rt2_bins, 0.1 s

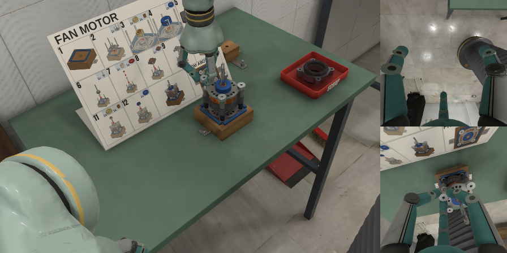R 618 -263 145, -1 0 -100, -97 -24 1, 15, tips 0 -16 146, 13 7 146, -14 7 146. L 540 290 231, 0 0 -100, 0 -100 0, 142, tips 0 82 147, 71 -41 147, -71 -41 147. Base. Camera 377 362 676, 29 -63 -72, -93 -35 -7

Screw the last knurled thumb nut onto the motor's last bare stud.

0 128 128 128 128 128 128 255 128 128 128 128 128 128 128 128 128 128 128 128 128 128 128 0 128 128 128 128 128 128 128 128 128 128 128 128
